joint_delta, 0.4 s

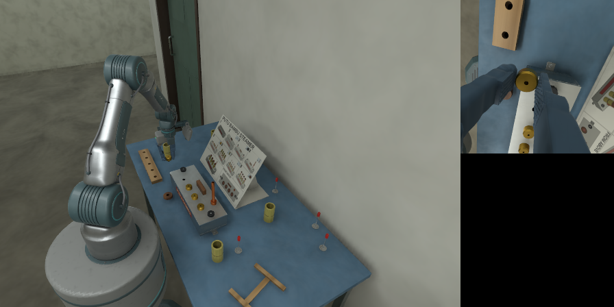R joints -52 41 102 1 37 145, 370 445 153, 0 1 -100, 100 -6 -1, 30. Torso joints 271. Base. Camera 87 -681 1009, 39 70 -60, 88 -47 1

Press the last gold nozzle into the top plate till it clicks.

R580485588487432439470
